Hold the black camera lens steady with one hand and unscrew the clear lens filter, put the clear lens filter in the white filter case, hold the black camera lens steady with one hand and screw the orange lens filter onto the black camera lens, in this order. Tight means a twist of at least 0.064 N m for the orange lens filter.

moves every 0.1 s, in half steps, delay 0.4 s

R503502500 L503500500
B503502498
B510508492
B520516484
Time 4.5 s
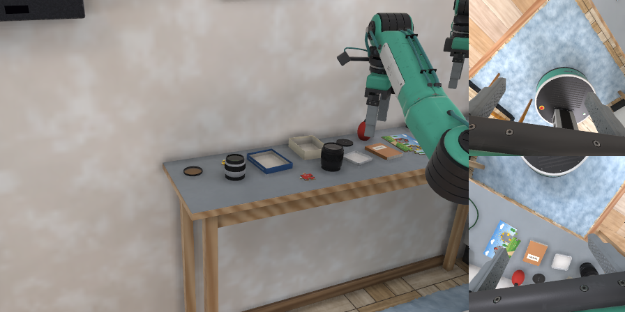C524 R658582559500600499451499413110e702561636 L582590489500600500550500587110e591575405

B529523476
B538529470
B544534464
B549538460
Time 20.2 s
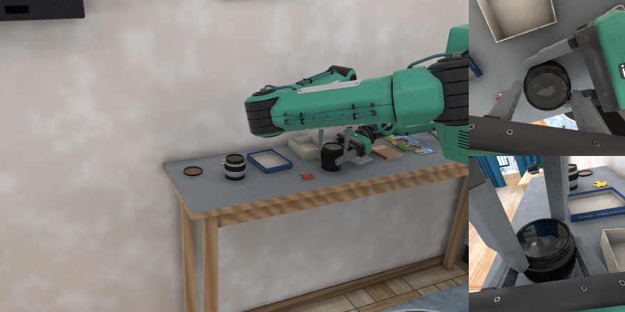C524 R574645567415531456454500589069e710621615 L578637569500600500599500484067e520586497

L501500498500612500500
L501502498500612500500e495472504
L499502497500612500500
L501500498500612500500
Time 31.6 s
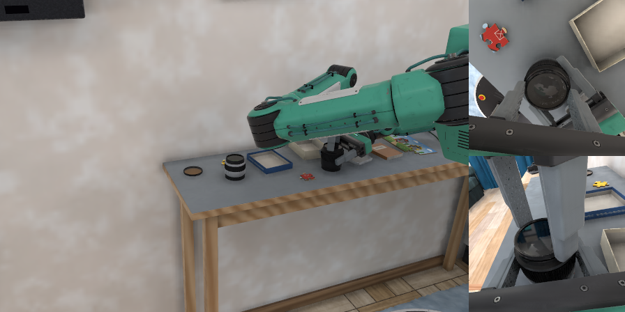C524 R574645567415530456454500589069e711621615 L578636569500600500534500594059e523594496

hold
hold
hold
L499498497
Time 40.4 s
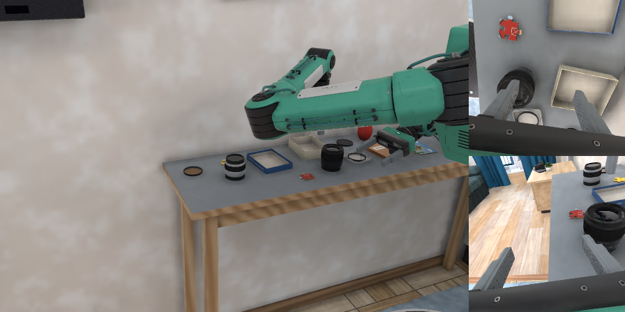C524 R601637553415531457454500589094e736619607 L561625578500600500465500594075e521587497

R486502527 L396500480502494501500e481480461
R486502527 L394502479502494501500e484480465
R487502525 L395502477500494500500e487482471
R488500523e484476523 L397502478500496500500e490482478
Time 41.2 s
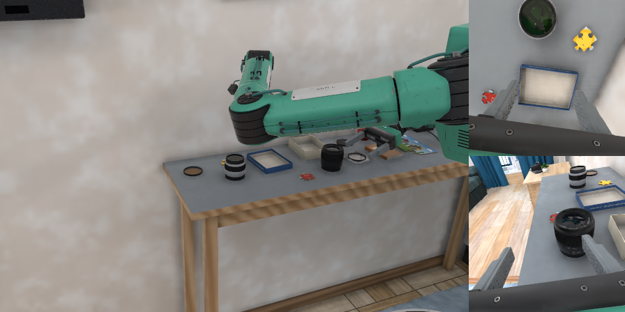C524 R595637564416531457454500589094e731611616 L518625569500600500458500591075e512582477

R492502516 L398518479500494500500
R494502515 L405532480
R494502515 L411548482501496503500e504498521
R495502513 L430562484501496503500e507506520
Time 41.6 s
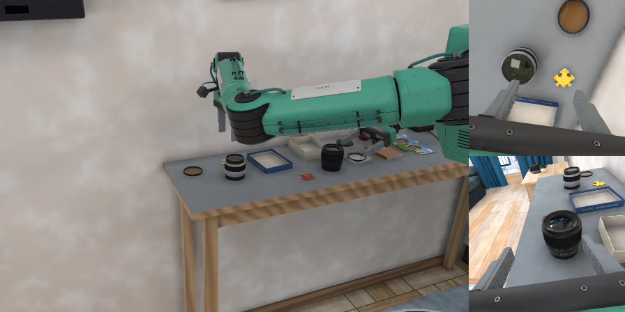C524 R593637570416531457454500589094e728608619 L493626565500600500455500589075e510580473

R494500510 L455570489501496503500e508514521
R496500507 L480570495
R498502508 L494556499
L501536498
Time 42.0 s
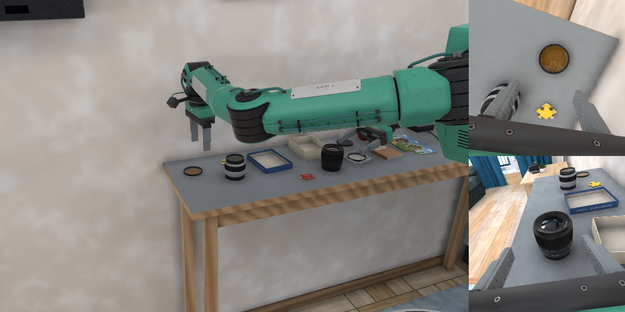C524 R591637573416531457454500589094e727607619 L473634561501600500452500587075e511580475

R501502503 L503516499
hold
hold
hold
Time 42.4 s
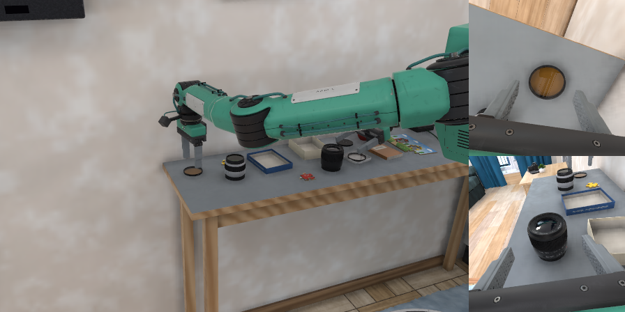C524 R590637575416531457454500589094e727608619 L468646560500600500450500587075e513585478

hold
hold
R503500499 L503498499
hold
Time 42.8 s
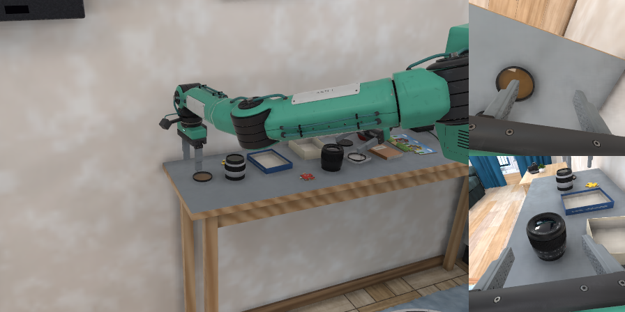C524 R590637575416531457454500589094e727608619 L468647560500600500451500587075e513585478

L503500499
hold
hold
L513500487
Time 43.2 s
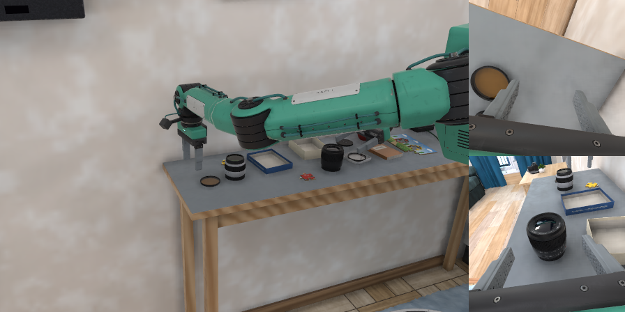C524 R590637575416531457454500589094e727608619 L469647560500600500451500587075e513585478

L526500471
L536500456
L542500448
L542500448
L539502454
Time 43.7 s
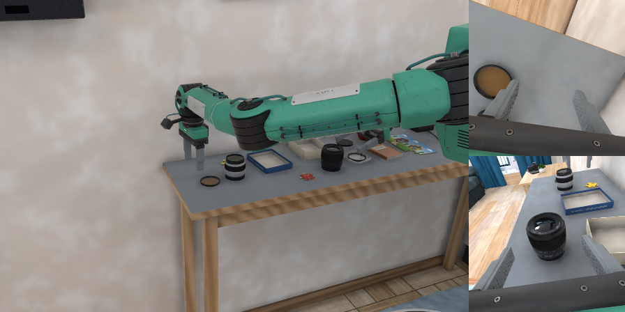C524 R590637575416531457454500589094e727607619 L470647559500600500451500587075e513586476

L533502464e494492459
L525502473499498497500
L514500485
hold
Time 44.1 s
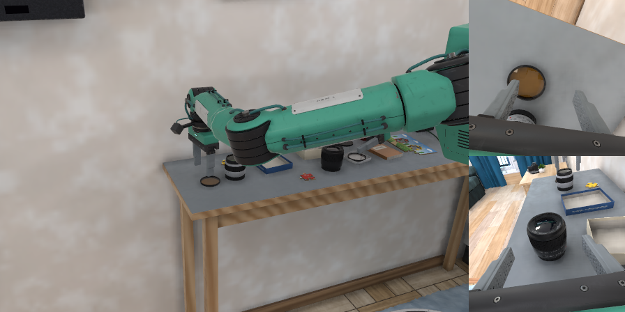C524 R590637575416531457454500589094e727608619 L479647548499600500451499587075e510587462

hold
hold
R483512490 L500510500
R463524480e453516505 L501522498
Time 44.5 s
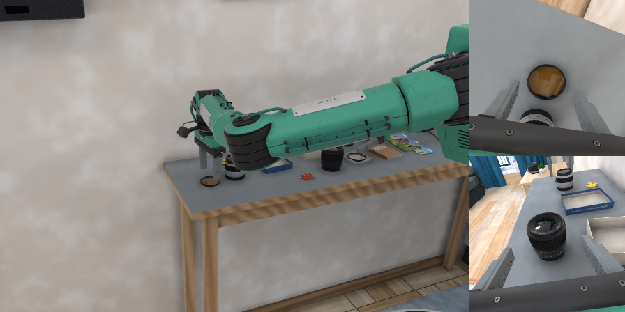C524 R590637575416531457454500589094e727608619 L483647544500600500450500587075e510587454

R446532473e437524504 L501528498
R441532470e434530498 L500524500
R448526474 L501518498
R463518480 L501514498
R481510489
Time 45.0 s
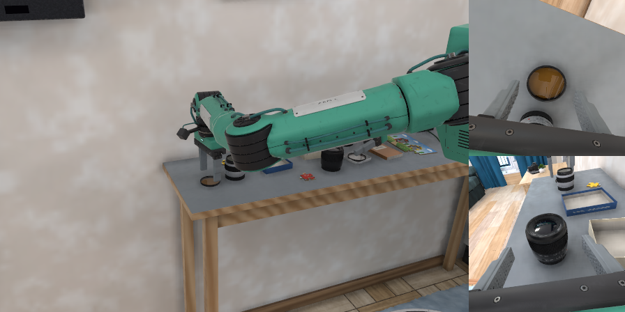C524 R586639573416531456454500589094e722610619 L483649544500600500450500586075e510588455

hold
hold
hold
hold
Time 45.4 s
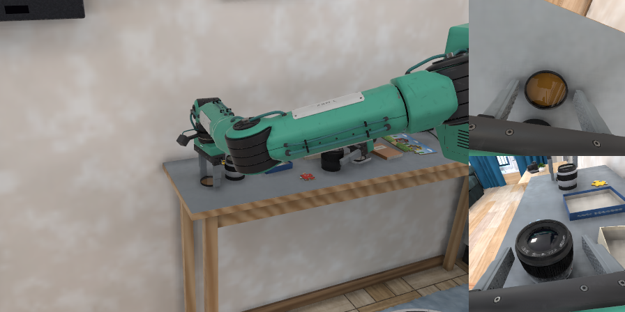C524 R575644568416531456454500589094e711616618 L483654544500600500450500587075e511589455

R501500498499500502468 L503500499500500500476
hold
hold
hold
hold
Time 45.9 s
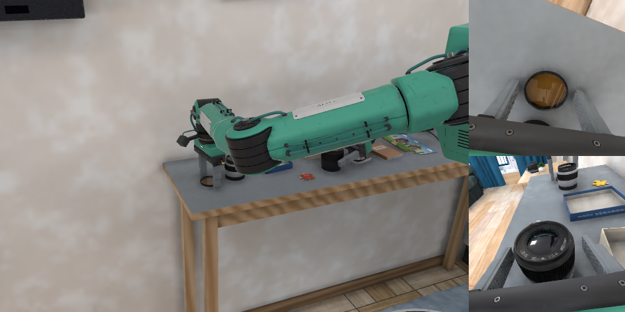C524 R574645567416531457454500589094e710617617 L483654544500600500450500587075e511589455

hold
R502502501
hold
L501498498
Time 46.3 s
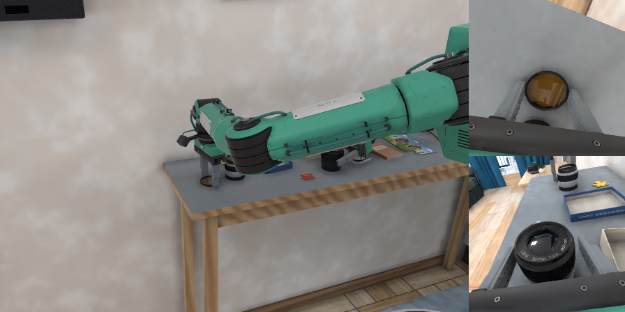C524 R574644567415531456454500589074e710617617 L483654544501600500450500587059e511589455

R503504499500500500504 L500480500
R503508499 L500456500
L502432501
L504418500
L506406501
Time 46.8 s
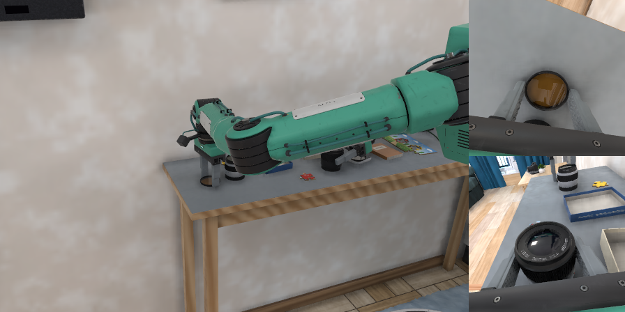C524 R574644567415531456454500589069e710617617 L483653544501600500450500587059e511589455

L515408502
L545432511500498500500e492468505
L578462521
L597484525
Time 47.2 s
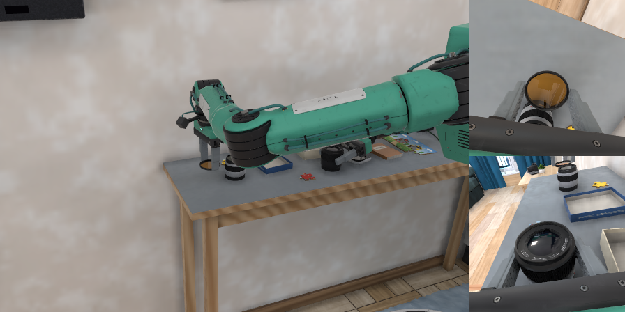C524 R574644567415530456454500589069e710617617 L483638544500600500450500587059e509585454

L603496527
L603502527500498500500
L601502526
L601502526
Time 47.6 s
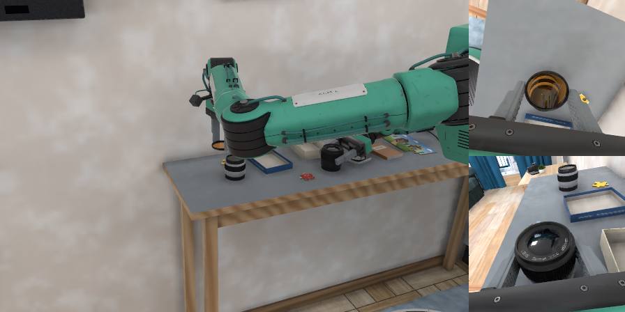C524 R574644567415530456454500589069e710617617 L494625547500600500449500586059e508580454

R502508501501500498500 L603500527e506504545
L602500528498498499500e507502551
L602500528
L601502526
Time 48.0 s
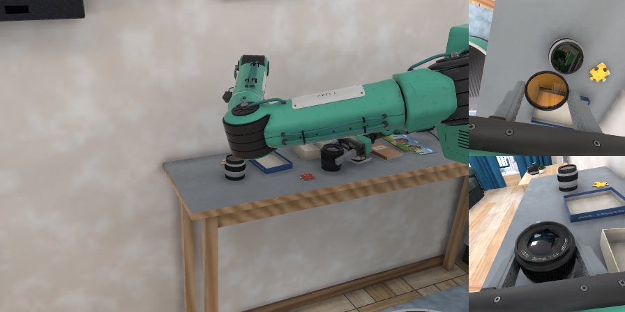C524 R574644567415530456454500589069e710617617 L516625552499600500448499586059e509583459

L601502526
L601504526500498500500
L601504526
L601506526e525508567
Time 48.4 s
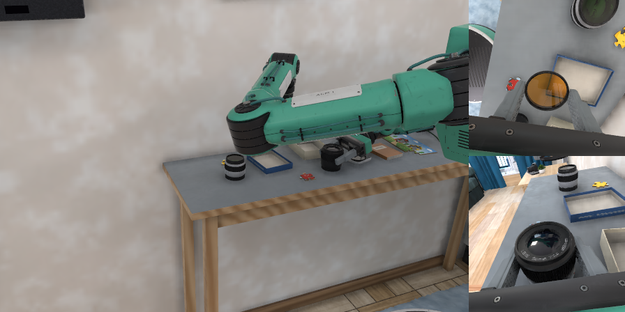C524 R574644567415530456454500589069e710617617 L537625558500600500447500585059e511585469

L597510525e528506566
L587514522e530510560
L573518518501498498500e529514550
L549526511
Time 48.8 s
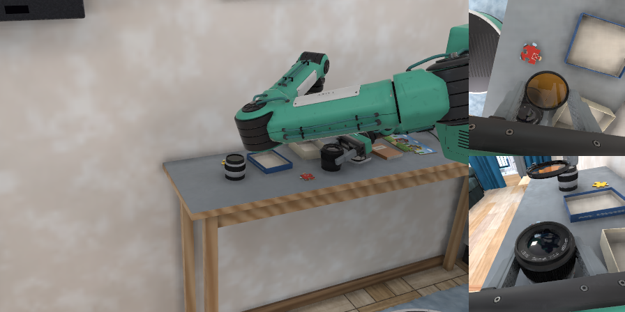C524 R574644567415530456454500589069e710617617 L559625564500600499447500585059e515589482

L527530505
L511520502
hold
hold
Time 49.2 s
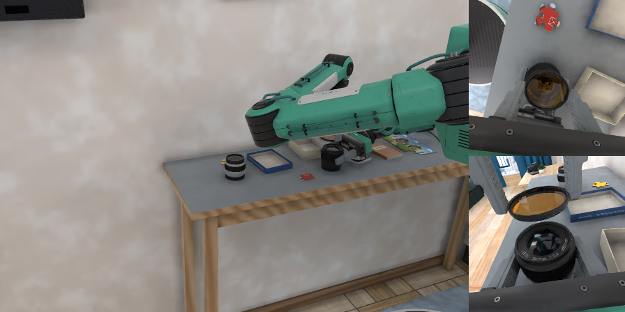C524 R574644567415530456454500589069e709617617 L576628569500600500446500584059e521592494

hold
L501514498
L502526501
L502526501
L501518498
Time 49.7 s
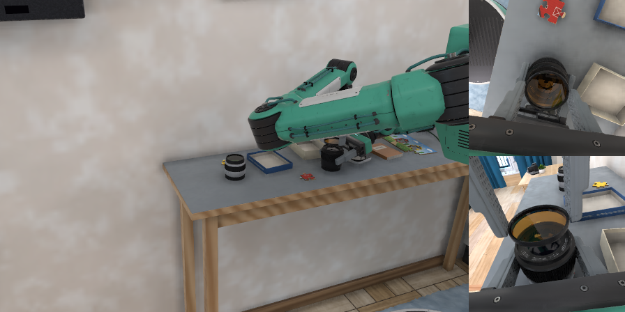C524 R574644567415530456454500589069e709617617 L578632569500600500446500584059e523594496

L501510498
R503508499 L501504498502500501500
hold
hold
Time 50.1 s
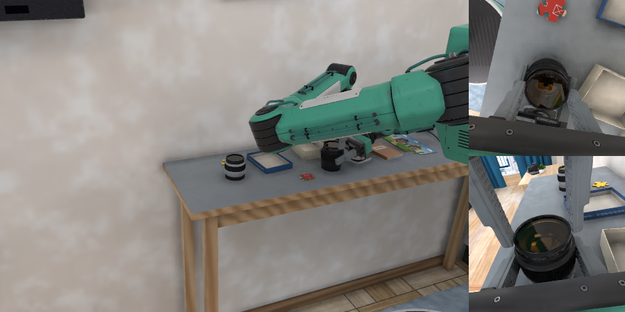C524 R574644567415530456454500589069e709617617 L578635570500600500446500584059e524596496

L501504498502546501500
L501504498502592501500e490470506
L500504500502610501500
L500504500502610501500
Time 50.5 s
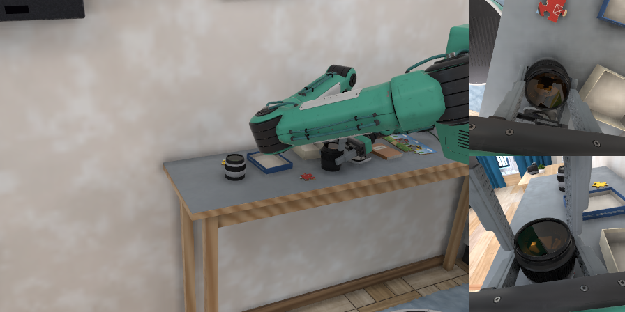C524 R574644567415530456454500589069e710617617 L579636570500600500446500584059e524596496

L500504500501612498500e489468503
L498504499501612498500
L500504500503612499500
L500504500503612499500
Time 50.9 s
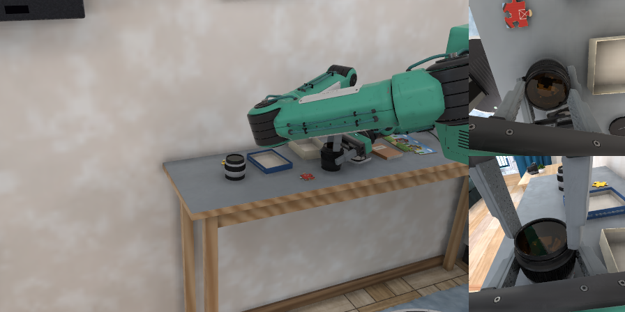C524 R574644567415530456454500589069e710617617 L579636570500600500506500600059e523592496

L500504500501612498500e492470502
L500504500501610498500
L500504500501612498500
L500504500501612498500
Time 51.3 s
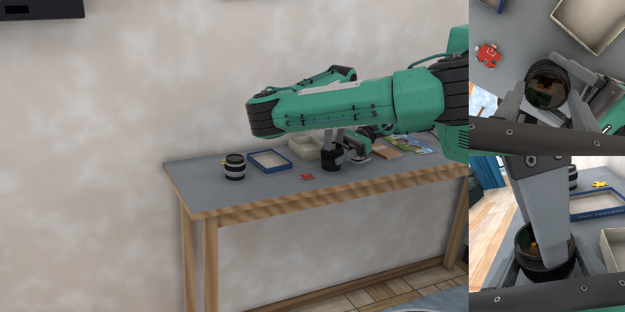C524 R574644567415530456454500589069e710617617 L579636569500600500577500564059e521587497

L500504500501612498500e495474501
L500504500501612498500
L500504500499612497500
L500504500499606497500
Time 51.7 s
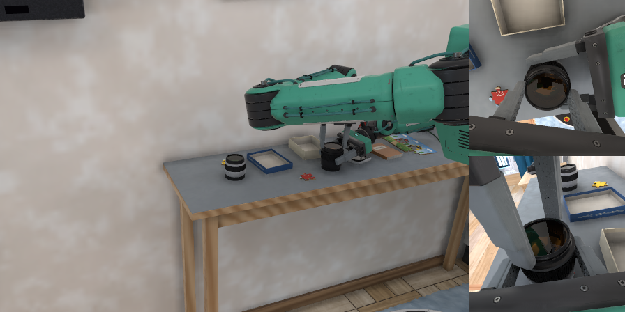C524 R574644567415530456454500589069e709617617 L578636569499600500599501488059e520582498

L500504500498580499500
L500504500500554500500
L500504500500540500500e498484503
L500502500500538500500
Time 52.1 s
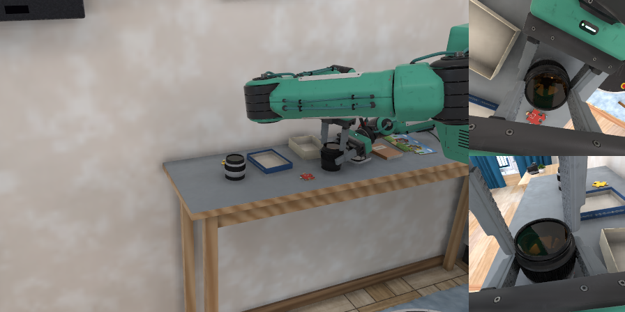C524 R574644567415530456454500589069e709617617 L578636570500600500559500419059e519578498

L500502500498538499500
L500502500500536500500
L500502500500536500500
L500502500500538500500
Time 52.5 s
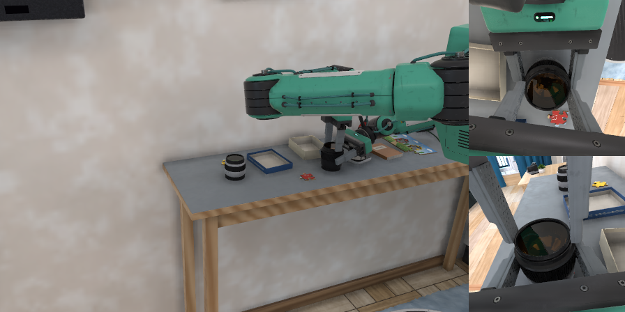C524 R574644567415530456454500589069e710617617 L578636570500600500523500403059e519576499

L500502500500538500500
L500502500500536500500
L500502500500536500500
L500502500500538500500
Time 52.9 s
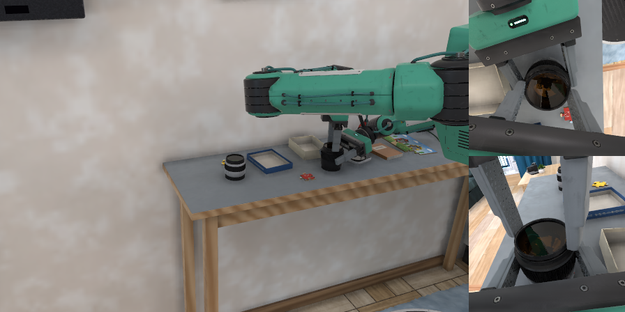C524 R574644567415530456454500589069e710617617 L578636570500600500496500400059e519575499

L500502500500538500500
L500502500500536500500
L500502500500536500500e501486505
L500502500500538500500
